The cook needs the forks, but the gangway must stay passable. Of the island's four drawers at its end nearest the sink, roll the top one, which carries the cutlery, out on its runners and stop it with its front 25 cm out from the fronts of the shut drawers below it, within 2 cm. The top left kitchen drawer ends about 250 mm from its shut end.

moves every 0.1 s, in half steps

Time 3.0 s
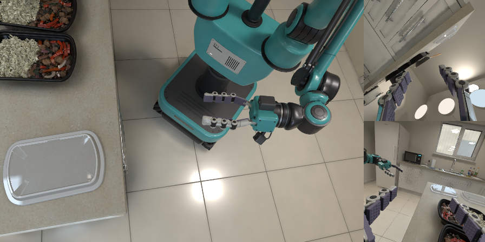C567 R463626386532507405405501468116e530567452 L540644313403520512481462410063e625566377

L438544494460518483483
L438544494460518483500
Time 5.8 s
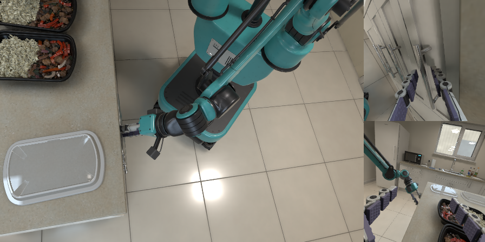C567 R463626386532507405405501468116e531567452 L484691310429570507430429489033e589585360

L487512502
hold
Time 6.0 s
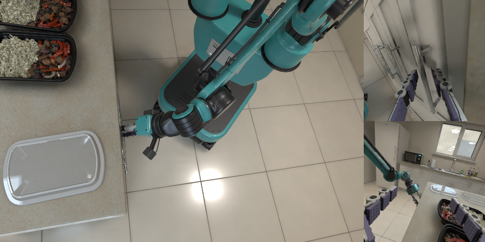C567 R463626387532507405405501468116e531567452 L482693311429570507430429489033e587587360

hold
L500498500500500500467
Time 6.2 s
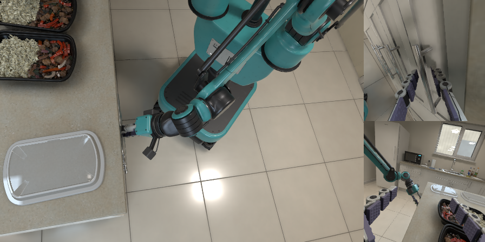C567 R464626387532507405405501468116e531567452 L482693311429570506430429489033e587587360

hold
hold
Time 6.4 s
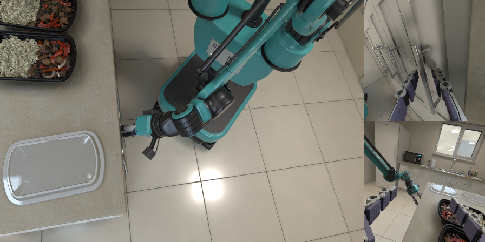C567 R464626387532507405405501468116e531567452 L482693311429570506430429489033e587587360

hold
L503496500
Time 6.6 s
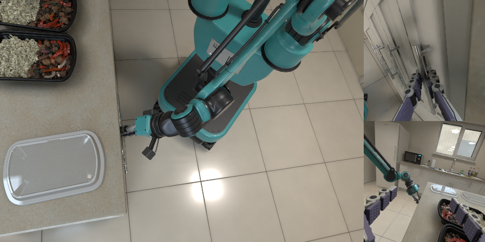C567 R463626387532507405405501468116e531567452 L482693311429570506430429489010e587587360

hold
hold
L511494502
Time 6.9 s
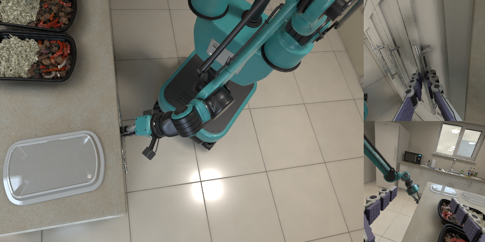C567 R463626387532507405405501468116e531567452 L482693311429570507430429489010e587587360

L522494503
L539494506
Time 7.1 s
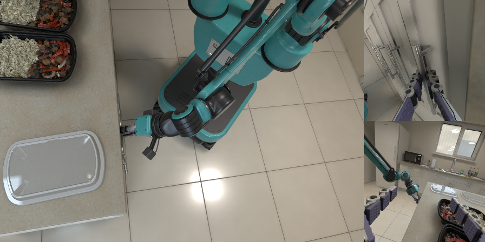C567 R463626386532507405405501468116e531567452 L482693311428570506430429489010e587587360

L559494509
L584494512
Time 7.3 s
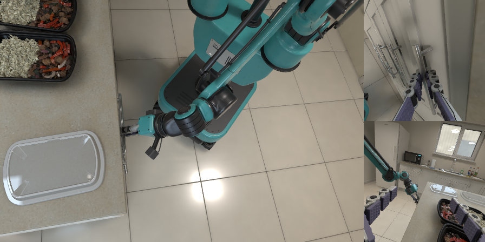C567 R463626386532507405405501468116e531567452 L485693311428570506430429489010e589585360

L601494515
L612494516
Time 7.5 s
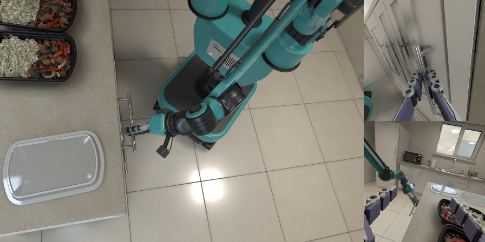C567 R464626386532507405405501468116e531567452 L493693312428570506430429489010e592583361

L619494516
L628494517
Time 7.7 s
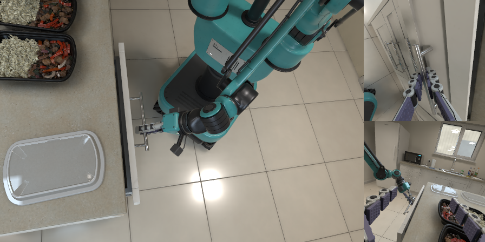C567 R463626386532507405405501468116e531567452 L503693314428569506430429489010e597580362

L632494517
L630496518
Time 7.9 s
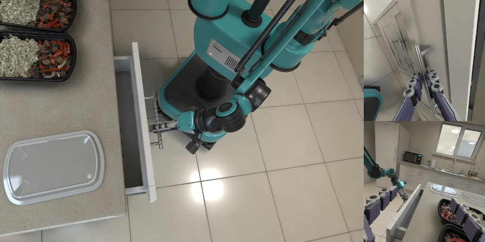C567 R463626387532507405405501468116e531567452 L514693316428569506430429489010e601577363

L625496517
L612496514
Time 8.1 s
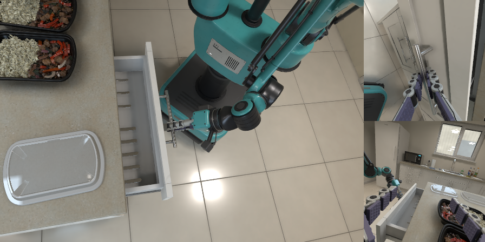C567 R463626387532507405405501468116e531567452 L525693318428569506430429489010e606575363

L600496513
L583496511
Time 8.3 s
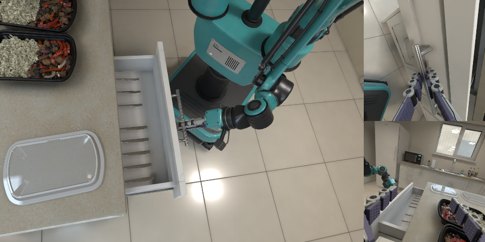C567 R463626387532507405405501468116e530567452 L534693319428569506430429489010e610573364

L568496507
L551496505
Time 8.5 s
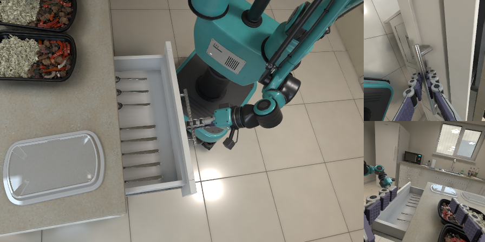C567 R463626387532507405405501468116e530567452 L540693320428569506430429489010e612572364

L534496502
L520496500
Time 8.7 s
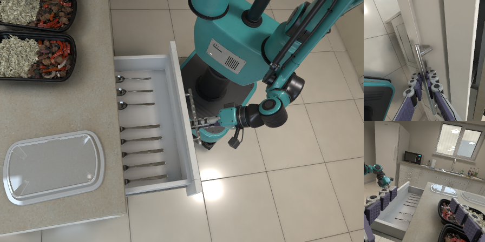C567 R463626387532507405405501468116e530567452 L543693320428569506430429489010e614572364

hold
hold
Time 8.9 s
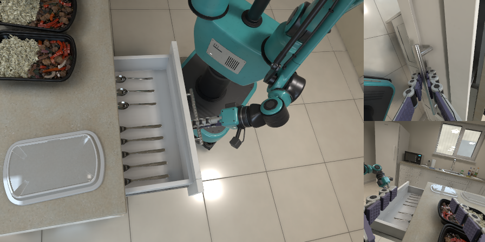C567 R463626387532507405405501468116e530567452 L544693321428569506430429489010e614572365

hold
L503498500500500500500
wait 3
L503498500500500500523
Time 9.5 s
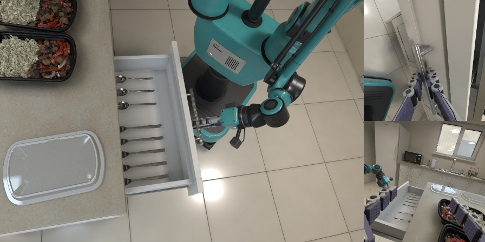C567 R463626386532507405405501468116e530567452 L544693321428569506430429489010e614572365

hold
hold
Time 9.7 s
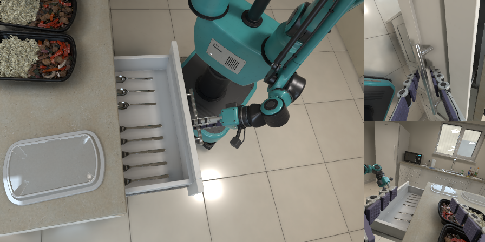C567 R464626387532507405405501468116e530567452 L544693321428570506430429489033e614572365

hold
L504492499
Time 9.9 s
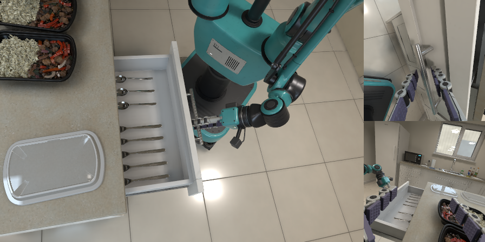C567 R464626387532507405405501468116e530567452 L544693321428570506430429489033e614572364

L515482496
L531468495
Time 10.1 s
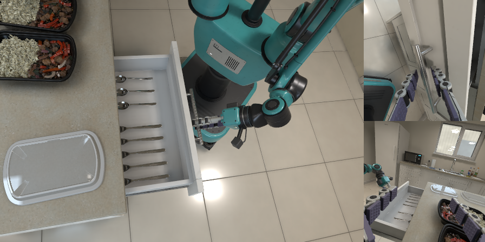C567 R463626386532507405405501468116e530567452 L545692320428570506430429489033e615571365

L546454495
L558444494500500500540
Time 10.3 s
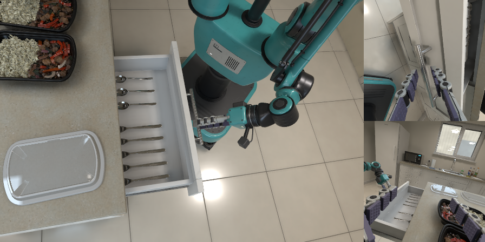C567 R463626386532507405405501468116e530567452 L549688320428570506430429489033e618569369

L565436494500500500540
L568434494500500500540
